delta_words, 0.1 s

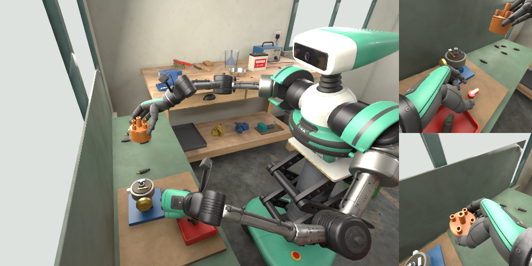R -211 380 627, -36 73 -59, -85 0 53, 65, tips 15 6 124, 20 85 125, 4 86 125, -12 81 122, -27 81 110. L -66 521 442, 4 75 66, 100 1 -7, 30, tips 15 -16 124, 15 -77 126, 7 -44 74, -10 -40 66, -21 -39 59. Base. Camera 587, 0 54 84, 100 0 0

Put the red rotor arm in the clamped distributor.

R right 0 close 15t502548487i499472496m501484497r501494499 L left 1 tipaway 0 close 1t501499500i500501500m500500499r500500499l500500500 B500500500
